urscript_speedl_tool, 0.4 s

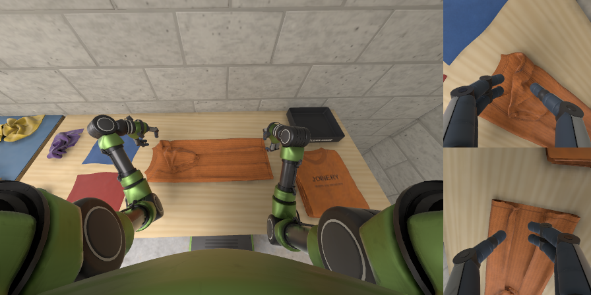R 231 624 416, 0 98 21, 31 20 -93, 36, tips 0 -27 146, 12 26 147, -12 25 147. L -363 618 436, 4 97 24, 82 -17 55, 43, tips 0 30 146, 12 -29 146, -12 -30 147. Base. Head 0 58. Camera 761, 0 85 53, 100 0 0

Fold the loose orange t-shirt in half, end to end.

speedl(in_tool([-0.001, 0.000, -0.001, 0.00, 0.00, 0.00]), a=5) # right
rq_move(183) # right
set_thumb([0.000, 0.000, 0.000]) # right
set_index([0.000, 0.000, 0.000]) # right
set_middle([0.000, 0.000, 0.000]) # right
speedl(in_tool([0.000, -0.001, 0.000, 0.00, 0.00, 0.00]), a=5) # left
rq_move(169) # left
set_thumb([0.000, 0.000, 0.000]) # left
set_index([0.000, 0.000, 0.000]) # left
set_middle([0.000, 0.000, 0.000]) # left
set_base([-0.032, 0.105, -0.349])
set_head([0.00, 0.00])
